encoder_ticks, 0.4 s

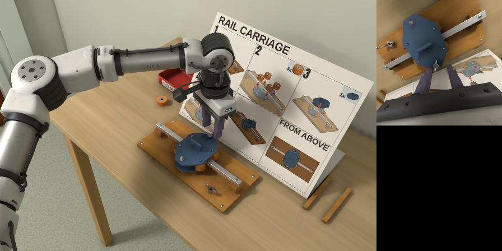R joints -48 104 89 83 -104 -92 -26, 811 55 77, 0 0 -100, 16 99 0, 38. Torso joints 505. Base. Camera 334 -392 748, 47 52 -71, 75 -66 0
1500,3237,3063,2996,861,997,1749,38,505,0,0,2048

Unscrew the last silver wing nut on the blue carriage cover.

1470,3240,3069,2981,862,999,1794,38,505,0,0,2048
